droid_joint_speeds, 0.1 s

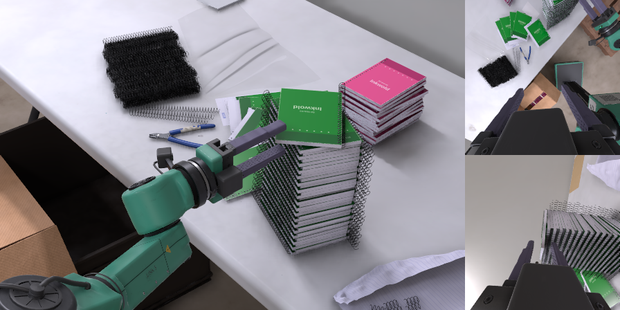R joints 80 15 -108 84 -41 -36 -142, 567 190 236, 73 68 0, 0 0 -100, 36. L joints 16 143 12 87 146 -115 9, 300 379 468, 0 0 -100, 0 -100 0, 80. Torso joints 670. Camera 579 -741 958, -7 78 -63, 100 8 -1

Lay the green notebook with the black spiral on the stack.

[0.05, 0.48, -0.10, 0.78, 0.07, -0.29, -0.21, 0.55, 0.00, 0.00, 0.00, 0.00, 0.00, 0.00, 0.00, 0.00, 0.000]
